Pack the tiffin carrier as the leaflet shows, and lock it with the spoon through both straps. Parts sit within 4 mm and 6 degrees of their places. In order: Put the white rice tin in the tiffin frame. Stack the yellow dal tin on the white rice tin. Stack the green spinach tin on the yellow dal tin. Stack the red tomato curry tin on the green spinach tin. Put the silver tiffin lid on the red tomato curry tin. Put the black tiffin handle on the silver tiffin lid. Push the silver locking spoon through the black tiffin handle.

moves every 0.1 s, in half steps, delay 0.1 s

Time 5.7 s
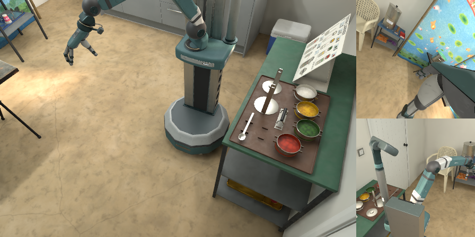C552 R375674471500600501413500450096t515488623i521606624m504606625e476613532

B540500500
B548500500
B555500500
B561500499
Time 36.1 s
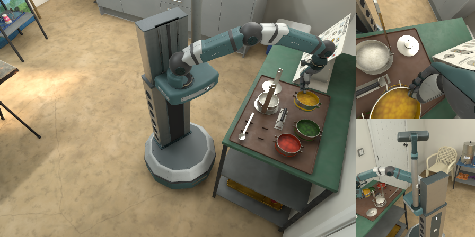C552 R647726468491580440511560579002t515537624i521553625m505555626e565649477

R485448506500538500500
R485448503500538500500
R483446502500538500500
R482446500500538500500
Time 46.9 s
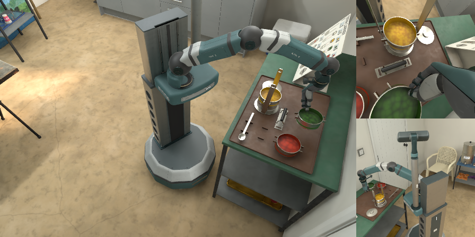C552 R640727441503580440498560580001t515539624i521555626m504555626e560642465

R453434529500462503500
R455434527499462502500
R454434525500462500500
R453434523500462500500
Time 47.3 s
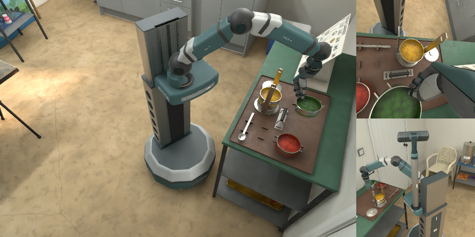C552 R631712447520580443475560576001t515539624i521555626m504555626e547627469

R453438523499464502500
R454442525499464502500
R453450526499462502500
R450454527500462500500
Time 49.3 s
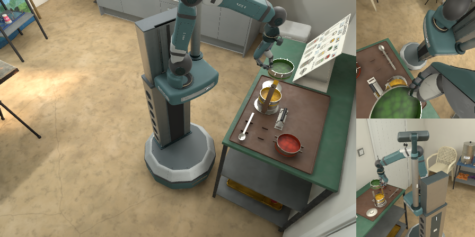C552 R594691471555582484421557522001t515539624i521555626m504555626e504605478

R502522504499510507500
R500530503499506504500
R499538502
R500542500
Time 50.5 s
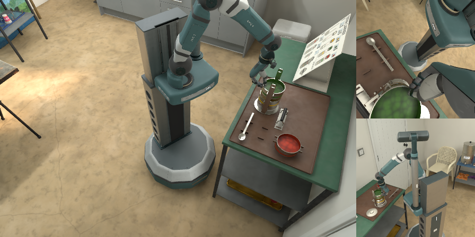C552 R594722472550584481419553525001t515539624i521555626m504555625e521610478

hold
hold
R500498500
hold
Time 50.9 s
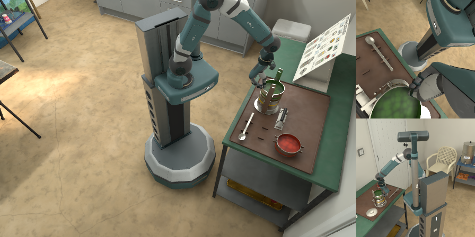C552 R594723472550584481419554525001t515539624i521555626m504555625e521610478

hold
R500500500500500500500
R500504500
R500506500500500500500
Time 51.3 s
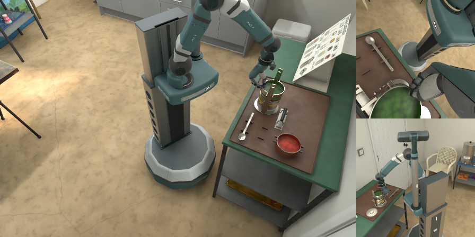C552 R594724472550585481419553525001t515539624i521555626m504555625e522610478

R499506502
R499506502
R500506500500500500500t501510496i499493497m500495497
R500504500t500504499i500498499m500498499
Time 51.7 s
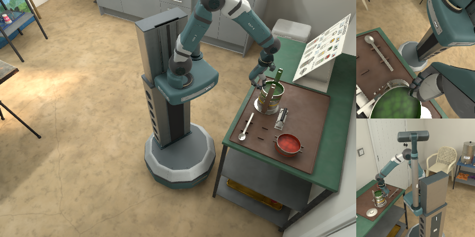C552 R594725472549585481419553525001t515539624i521555626m504555625e523611478

Rt500499500i500501500m500501500
Rt500497500i500503500m500504500
Rt500495500i500505500m500506500
Rt500490499i500513500m500511500
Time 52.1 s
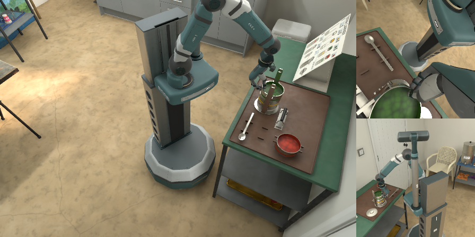C552 R594725472549585481419553525008t515535625i521558626m504558625e523611478

Rt500491500i500509500m500508500
Rt500495500
Rm500501500
Ri500499500
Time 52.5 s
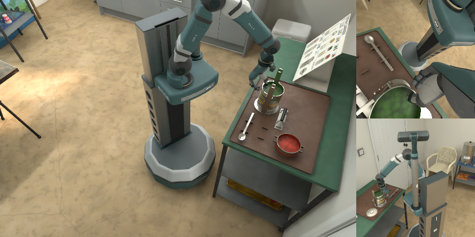C552 R594725472549585481419553525024t515528624i521566626m504566625e523611478

hold
hold
R500496500
R500482500
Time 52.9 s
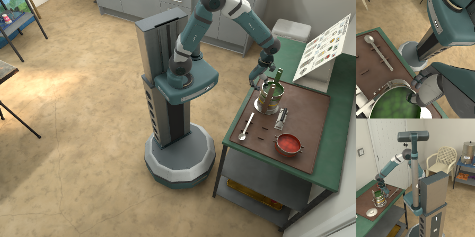C552 R594725472549585481419553525023t515528624i521566626m504566625e523610478

R501466498500504500500
R512450494498514499500
R526436490498524499500
R541424484497536497500
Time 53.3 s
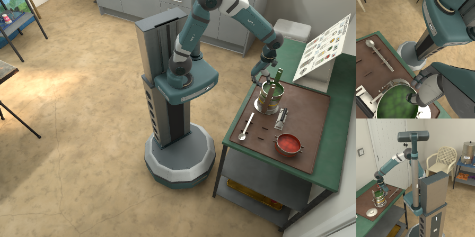C552 R597714471548584475422554533023t515528624i521566626m504566625e520609478

R550418473497548497500
R555424457497554497500
R558438441497554497500
R557462423497554497500
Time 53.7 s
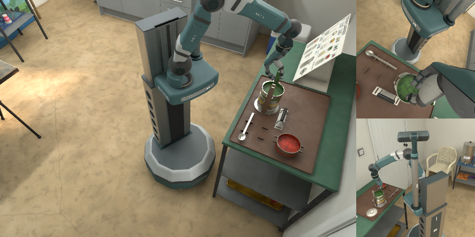C552 R608698461536583457441556558023t515528624i521565626m504566625e525611476

R552486411498552496500
R544514407498552496500
R536536408498552496500
R529556413498550496500
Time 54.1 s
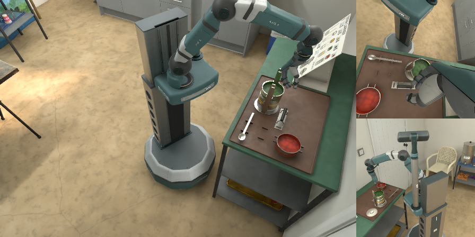C552 R617700441517581445469558575023t515528624i521565626m504566625e536618468

R523572421498550496500
R515582430498550496500
R510588436498548496500
R508590439498544496500
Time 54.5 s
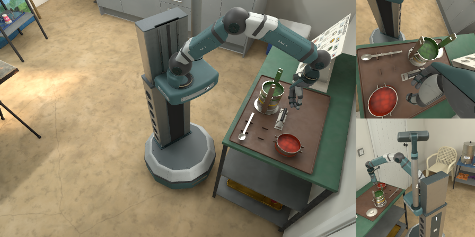C552 R620717425497580441500560580023t515528624i521565626m504566625e546628459

R505588443498542496500
R506580451498538496500
R503568461498530496500
R502550478500516497500
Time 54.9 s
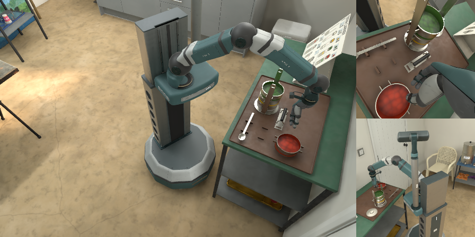C552 R621735413481580443525560576023t515528624i521565626m504566625e553638452

R499532492
R501518498500500500500
R500506500
hold
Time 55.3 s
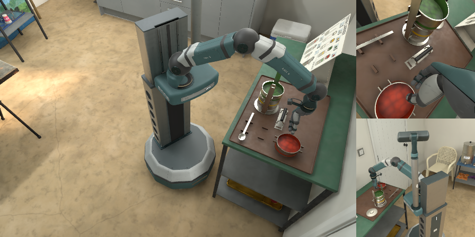C552 R621739413480580443525560576023t515528624i521565626m504566625e554641451

hold
R500514500t500502499i500498499
R500528500t500507499i500495499m500498500
R499532502t500502500i500498500m501500500
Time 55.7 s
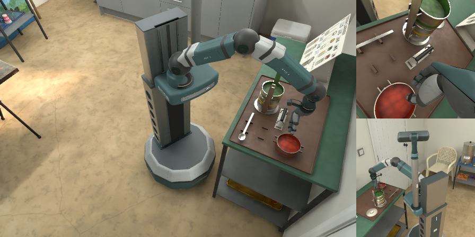C552 R621742413480580443525560576020t515530624i521563625m504566625e555642450

R499530502t500505499i500497499m500498499
R500526500t500502500i500497500m500495500
R500520500i500496500m500496500
R500510500t500501501i500498501m500496501
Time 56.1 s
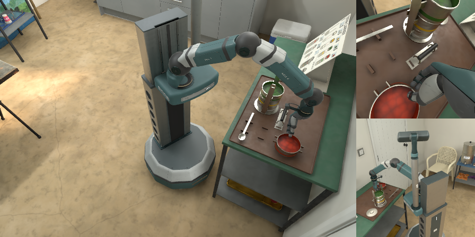C552 R621748413481580443525560576012t515534624i521559625m504561625e557645450

Rt500502501i500497501m500496501
Rt500503500i500496500m500495500
Rt500504500i500494500m500494500
Rt500505500m500494500
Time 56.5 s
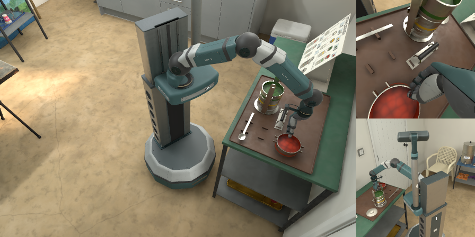C552 R621748413481580443525560576006t515536624i521556626m504557626e557645450

Rt500499500i500499500m500495500
Rt500504499i500496499m500499499
Rt501510496i499493497m500498497
Rt501516494i499490496m500497497
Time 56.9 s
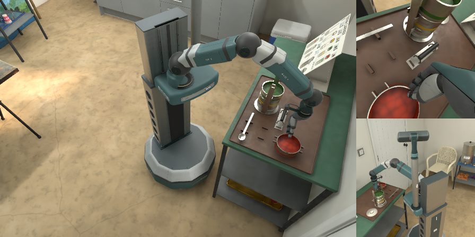C552 R621748413481580443525560576003t515536624i521554626m504554625e557645450

Rt501516494i499490496m500496498
R500498500
R500494500t501514495
R500482500
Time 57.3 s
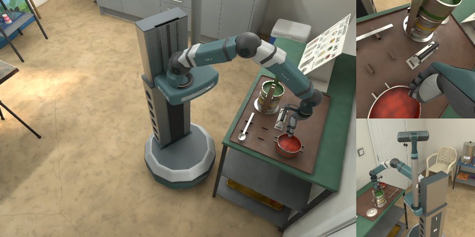C552 R621747413480580443525560576002t515538624i521554626m504555625e557645450

R499468502t502513496
R495452509498494499500
R489438520498486499500
R482430532500478500500
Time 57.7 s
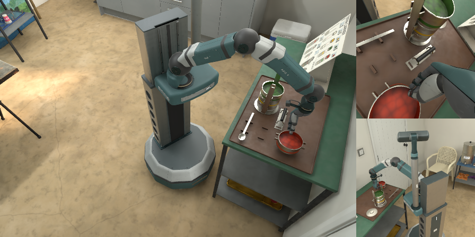C552 R620738415484580442522560577002t515538624i521554626m504555625e553638452

R477430541500470500500
R475432544500464500500
R475430544499464502500
R474430541499466502500
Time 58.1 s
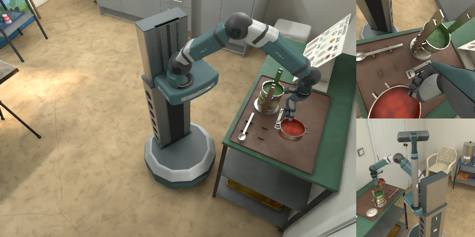C552 R615723424500580440502560580001t516538624i521554626m503555625e543626459

R473432540499466502500
R474432538499464502500
R474432538499464502500
R475434537500466500500
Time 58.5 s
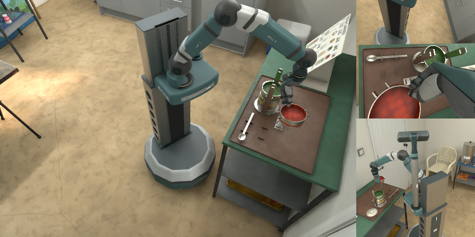C552 R610708433516580442480560577001t516538624i521554626m503555625e532616466

R475438537500466500500
R476442539499464502500
R476448539500464500500
R474456541500466500500
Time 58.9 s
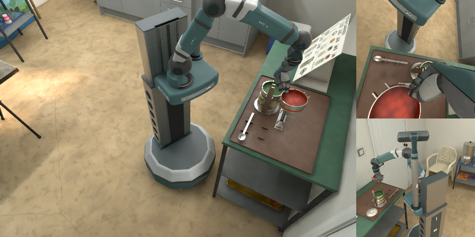C552 R606696441531580448460561569001t516538624i521554626m503555625e522610471

R475462544500466500500t500513495m501495498
R476470545500464500500
R477476548500464500500
R478482549500466500500
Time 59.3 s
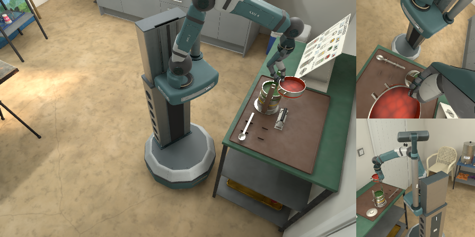C552 R601689452544580458443561555001t515538624i521554626m504555625e512607475

R478488552500466500500
R479496555500464500500
R479500555500464500500
R482504550500468500500
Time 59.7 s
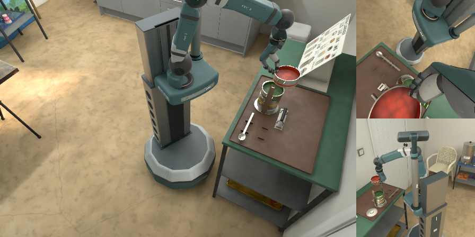C552 R596688464553580471430560538001t515538624i521554626m504555625e505605477

R485506544500474500500
R489504532500482500500
R494502521500488500500
R497500510
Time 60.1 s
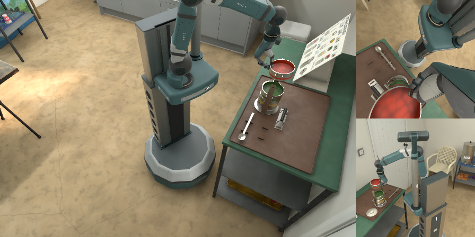C552 R594689472556580480425560527001t515538624i521553625m504555625e503605479

R499500504500498497500
hold
hold
R499502502499504504500
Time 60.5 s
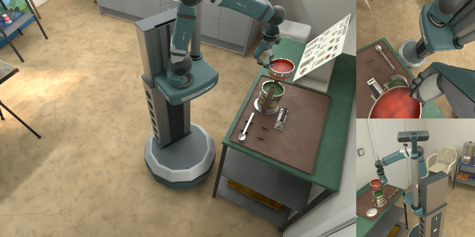C552 R594690473557580480425560527001t515538624i521553625m504555625e502605479

R500510503501506508500
R502520504498506509500t502512496m500494497
R500526503499506507500
R499532502
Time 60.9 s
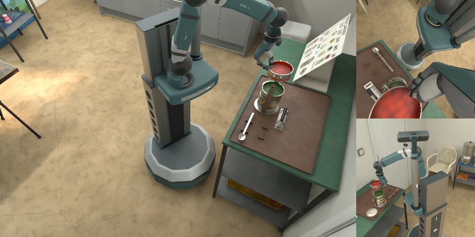C552 R594695473550584477422555530001t515538624i521553625m504555625e507606479

R499536502
R499538502
R500540500
R498544499
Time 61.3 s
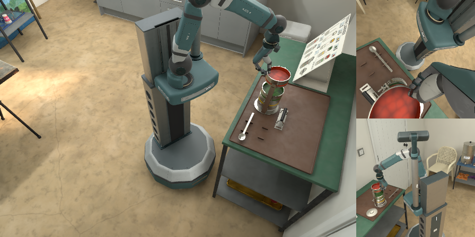C552 R594703473550584477422555530001t515538624i521553625m504554625e511606479

R498546499
R499538502
R499526502
R499512502
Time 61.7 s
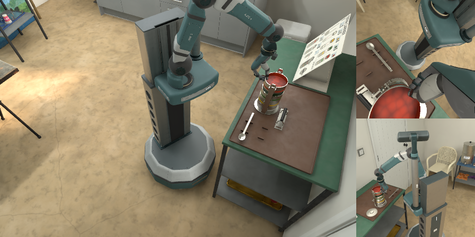C552 R594712473550584477422555530001t515538624i521553625m504554625e515608479

R500504500
hold
hold
hold
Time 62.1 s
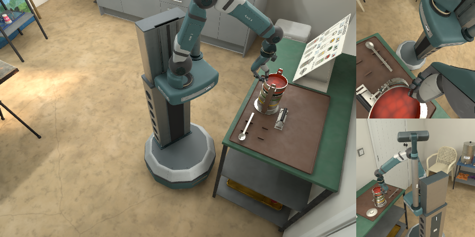C552 R594712473550584477422555530001t515538624i521553625m504554625e516608479

R498500499500500500500
R498504499499500502500
R498506499
R497506500500498500500
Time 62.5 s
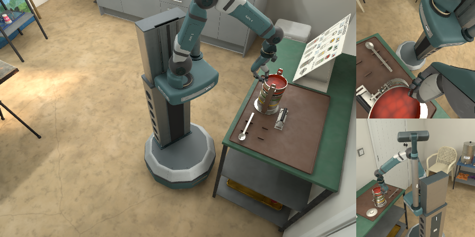C552 R594713473549584477421554530001t515538624i521553625m504554625e517608479

R499506502
R500508500500500500500t501510497i500493498m501496498
Rt500503499i500498499m500499499
Rt500499500i500501500m500501500
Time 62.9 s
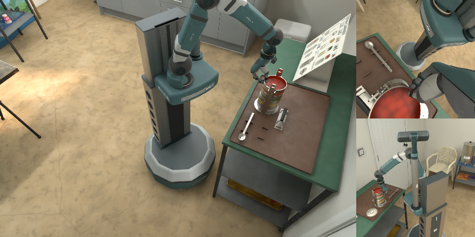C552 R594715473549584478421553529002t516537624i521554626m504554625e518608479

Rt500497500i500503500m500503500
Rt500495500i500505500m500506500
Rt500490500i500512499m500510500
Rt500492500i500510500
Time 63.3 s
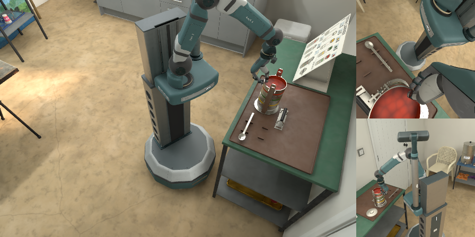C552 R594715473549584478421554529013t515532624i521559625m504560625e517608479

Rt500496500
Ri500502500
hold
hold
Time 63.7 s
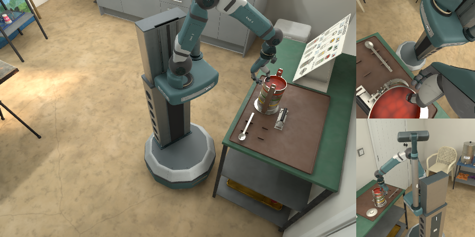C552 R594715473549584478421554529023t515528624i521566625m504565625e517608479

hold
R500498500
R500488500
R500478500
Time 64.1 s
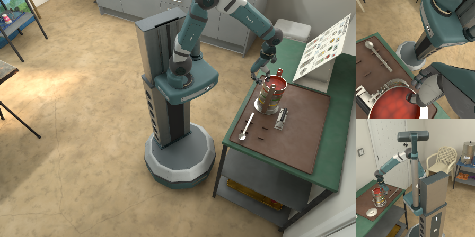C552 R594714473549584478421554529023t515528624i521566625m504566625e517608479

R499468502
R500462500
R500464500
R500474500
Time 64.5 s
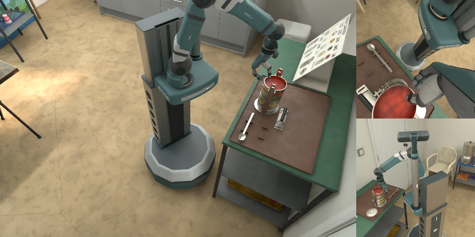C552 R594706473549584478421554529023t515528624i521566625m504566625e513607479

R500488500
hold
hold
hold
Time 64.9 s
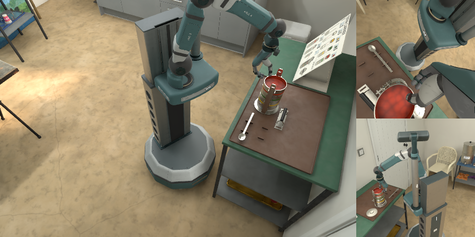C552 R594705473549584478421554529023t515528624i521566625m504566625e513607479

Rt500499501i500502501
Rt500491502i499512503m500493496
Rt500477502i497525502m501479476
Rt500470500i495530499m502478459
